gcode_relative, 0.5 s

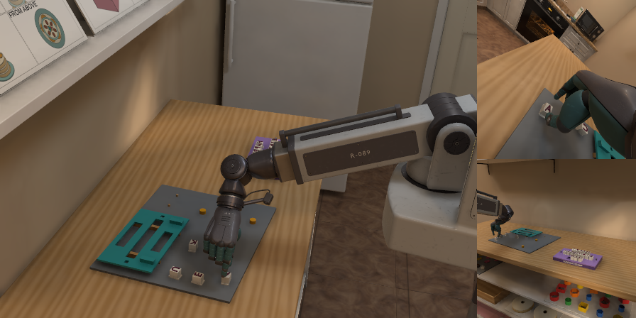R 463 271 853, -2 12 -99, -16 98 12, 16, tips 15 23 122, 15 72 123, 6 36 87, -9 32 78, -18 32 70. Base. Camera 37 1384 1753, 31 -83 -46, -93 -37 5

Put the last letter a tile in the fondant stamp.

G91 G1 X1.6 Y-0.6 Z-5.7 A0.0 B0.0 C0.0 S10.3
M100 (thumb) -0.1 3.9 0.0
M100 (index) 0.4 -6.8 -0.1
